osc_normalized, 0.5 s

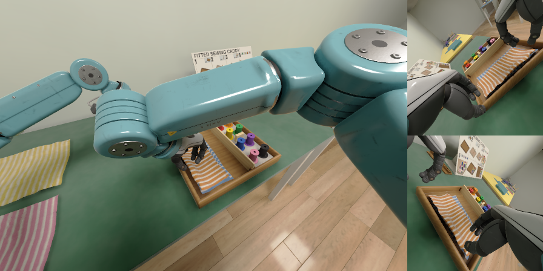R 457 38 896, 0 0 -100, 74 -67 0, 24, tips 15 27 124, 21 67 126, 4 67 125. L 598 167 898, 0 0 -100, -47 88 0, 22, tips 15 -28 125, 21 -65 126, 4 -65 125. Base. Head 0 42. Camera 230 -1 1198, 74 0 -67, 0 -100 0

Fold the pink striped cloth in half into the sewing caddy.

[0.000, 0.000, 0.000, 0.000, 0.000, 0.000, 0.50, 0.000, 0.000, 0.000, 0.000, 0.000, 0.000, 0.000, 0.000, 0.000, 0.000, 0.000, 0.000, 0.000, 0.000, 0.000, 0.54, 0.000, 0.000, 0.000, 0.000, 0.000, 0.000, 0.000, 0.000, 0.000, -0.028, 0.005, 0.411, 0.000, 0.000]
